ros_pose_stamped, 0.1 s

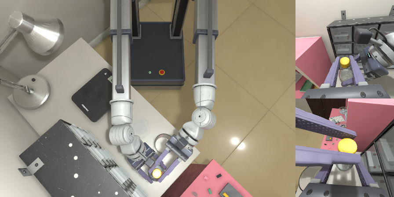R 945 -31 130, 50 46 -73, 68 -73 0, 58. L 943 -35 217, 70 -61 -37, -66 -75 0, 30. Camera 903 -61 974, -28 0 -96, 0 100 0
right_pose: {position: {x: 0.9450, y: -0.0309, z: 0.1303}, orientation: {x: -0.867, y: -0.339, z: -0.341, w: 0.135}}
right_gripper: {position: 0.0583}
left_pose: {position: {x: 0.9432, y: -0.0346, z: 0.2167}, orientation: {x: 0.775, y: -0.289, z: 0.526, w: 0.199}}
left_gripper: {position: 0.0305}

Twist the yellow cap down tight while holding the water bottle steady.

right_pose: {position: {x: 0.9450, y: -0.0307, z: 0.1307}, orientation: {x: -0.866, y: -0.340, z: -0.340, w: 0.136}}
right_gripper: {position: 0.0470}
left_pose: {position: {x: 0.9423, y: -0.0359, z: 0.2162}, orientation: {x: 0.733, y: -0.384, z: 0.496, w: 0.263}}
left_gripper: {position: 0.0185}
